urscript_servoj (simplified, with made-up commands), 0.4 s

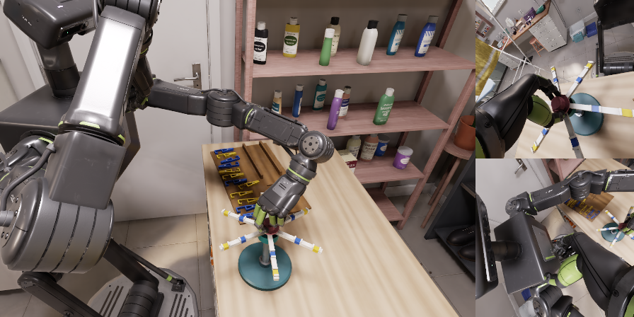R joints 115 38 -56 107 -25 99 -111, 172 -93 528, -82 1 -57, 42 68 -60, 49, tips 15 15 124, 21 79 125, 4 79 125, -12 80 122, -27 82 110. L joints 87 -7 -82 31 118 -96 -96, 511 -72 186, 0 0 -100, 72 69 0, 32, tips 16 -21 124, 25 -69 125, 6 -68 125, -10 -43 56, -22 -42 51. Torso joints 462. Base. Camera 488 -596 759, -9 80 -59, 99 13 2
right: servoj([2.0000, 0.6606, -0.9733, 1.8660, -0.4338, 1.7273, -1.9374])
right: rq_move(124)
right: set_thumb([0.015, 0.015, 0.124])
right: set_index([0.021, 0.079, 0.125])
right: set_middle([0.004, 0.079, 0.125])
right: set_ring([-0.012, 0.080, 0.122])
right: set_little([-0.027, 0.082, 0.110])
left: servoj([1.5179, -0.1283, -1.4271, 0.5476, 2.0593, -1.6752, -1.6673])
left: rq_move(169)
left: set_thumb([0.016, -0.021, 0.124])
left: set_index([0.025, -0.069, 0.125])
left: set_middle([0.006, -0.068, 0.125])
left: set_ring([-0.010, -0.043, 0.056])
left: set_little([-0.022, -0.042, 0.051])
set_torso([0.462])
set_base([0.000, 0.000, 0.0000])

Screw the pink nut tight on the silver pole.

right: servoj([1.9990, 0.6642, -0.9719, 1.8700, -0.4327, 1.7266, -1.9375])
right: rq_move(123)
right: set_index([0.021, 0.080, 0.125])
right: set_ring([-0.012, 0.079, 0.122])
left: servoj([1.4964, 0.1743, -1.4598, 1.1271, 1.9515, -1.2015, -0.9082])
left: rq_move(151)
left: set_thumb([0.015, -0.020, 0.124])
left: set_index([0.024, -0.075, 0.125])
left: set_middle([0.006, -0.074, 0.125])
left: set_ring([-0.010, -0.041, 0.062])
left: set_little([-0.022, -0.040, 0.056])
set_base([0.000, 0.000, 0.0003])
